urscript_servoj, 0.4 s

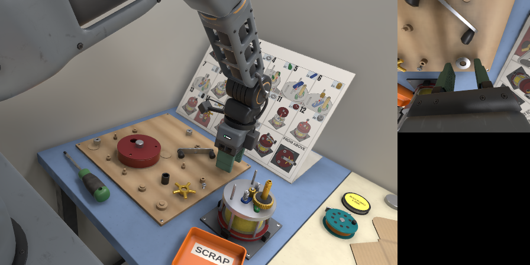R joints 0 58 81 0 41 81, 593 1 30, 0 0 -100, 99 14 0, 41. Torso joints 519. Base. Camera 58 -277 455, 70 49 -52, 64 -75 15
servoj([0.0006, 1.0200, 1.4092, 0.0062, 0.7107, 1.4216])
rq_move(142)
set_torso([0.519])
set_base([0.000, 0.000, 0.0000])

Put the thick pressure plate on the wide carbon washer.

servoj([0.0005, 1.0427, 1.4005, 0.0062, 0.6960, 1.4214])
set_base([0.000, 0.000, 0.0002])
